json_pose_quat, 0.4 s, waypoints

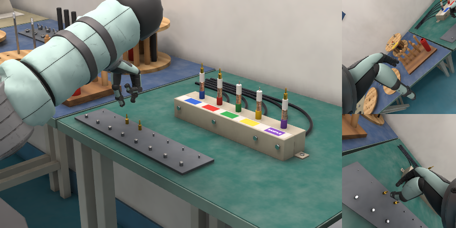R 562 66 69, 0 -1 -100, 100 0 0, 9, tips 12 24 105, 13 55 105, 5 37 62. L 373 467 290, 0 0 -100, -100 0 0, 81, tips 13 10 103, 18 -89 104, 3 -90 105. Base. Camera -185 -946 544, 61 70 -38, 75 -66 -2
{"right": {"position": [0.562, 0.066, 0.069], "rotation": [0.003, 0.708, 0.706, 0.000], "gripper": 0.009, "thumb": [0.012, 0.024, 0.105], "index": [0.013, 0.055, 0.105], "middle": [0.005, 0.037, 0.062]}, "left": {"position": [0.373, 0.467, 0.290], "rotation": [0.001, 0.707, -0.707, 0.000], "gripper": 0.081, "thumb": [0.013, 0.010, 0.103], "index": [0.018, -0.089, 0.104], "middle": [0.003, -0.090, 0.105]}, "base": [0.000, 0.000, 0.000]}

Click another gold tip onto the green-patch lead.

{"right": {"position": [0.559, 0.068, 0.058], "rotation": [0.002, 0.708, 0.707, -0.001], "gripper": 0.010}, "left": {"position": [0.373, 0.466, 0.290]}, "base": [0.000, 0.000, 0.001]}
